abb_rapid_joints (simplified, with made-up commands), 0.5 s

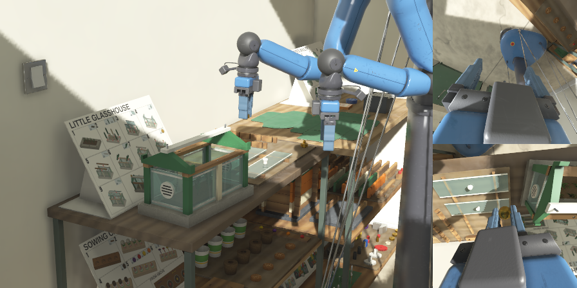R joints -29 12 102 0 -112 -132, 451 -8 226, 3 2 -100, 32 95 3, 25. L joints 15 -35 142 0 -107 -15, 212 251 216, 0 0 -100, 0 -100 0, 94. Torso joints 836. Base. Camera 384 2105 734, 7 -96 -28, -100 -8 1
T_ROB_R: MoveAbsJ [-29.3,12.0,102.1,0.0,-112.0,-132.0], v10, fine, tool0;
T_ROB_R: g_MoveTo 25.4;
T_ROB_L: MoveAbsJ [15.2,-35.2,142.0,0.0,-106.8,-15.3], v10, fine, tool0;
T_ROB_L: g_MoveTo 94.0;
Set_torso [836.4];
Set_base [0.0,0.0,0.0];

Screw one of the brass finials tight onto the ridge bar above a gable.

T_ROB_R: MoveAbsJ [-35.5,29.7,80.6,0.3,-110.3,-142.9], v300, fine, tool0;
T_ROB_R: g_MoveTo 0.0;
T_ROB_L: MoveAbsJ [15.1,-35.3,142.1,0.0,-106.8,-15.2], v10, fine, tool0;
Set_base [-0.1,-0.2,0.0];
